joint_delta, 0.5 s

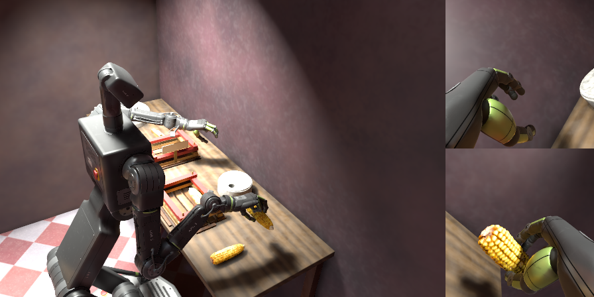R joints -9 10 3 133 -14 -55 6, 456 -310 180, 52 -34 -78, 83 -1 56, 39, tips 15 17 124, 24 71 125, 6 70 126, -10 43 56, -22 41 51. L joints 43 63 -60 92 -11 12 72, 582 254 191, 58 -35 -74, -53 53 -67, 52, tips 15 -13 124, 24 -80 125, 6 -80 125, -10 -40 66, -22 -39 60. Torso joints 447. Base. Camera -304 -1136 1175, 48 69 -53, 84 -54 5

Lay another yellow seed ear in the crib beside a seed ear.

R500499499502499499499485t501515497i499494499m500493498r500500500l501499501 L501501500498500504500499t500500500m500500500r500500500l500500500 B467586500
